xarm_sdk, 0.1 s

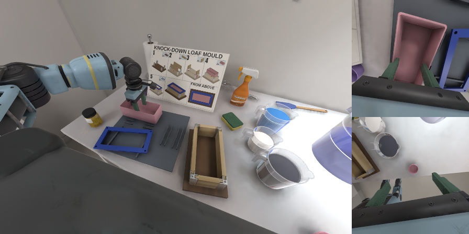R 298 -354 312, 0 0 -100, 0 -100 0, 110. L 523 363 71, 1 0 -100, -100 -1 -1, 58. Base. Head 20 47. Camera 129 28 510, 64 23 -73, 34 -94 0
right.set_servo_cartesian([298.5, -353.9, 312.0, -180.0, -0.1, 0.1])
right.set_gripper_position(850)
left.set_servo_cartesian([523.3, 363.4, 70.5, -179.7, -0.3, -89.2])
left.set_gripper_position(444)
base.move(0.0, 0.0, 0.0)
head.move(20.0, 46.7)

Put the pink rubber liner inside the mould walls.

right.set_servo_cartesian([298.0, -354.1, 312.3, -180.0, -0.2, 0.1])
left.set_servo_cartesian([516.9, 342.6, 92.0, -179.7, -0.3, -93.4])
left.set_gripper_position(495)
base.move(0.0, -0.1, 0.0)
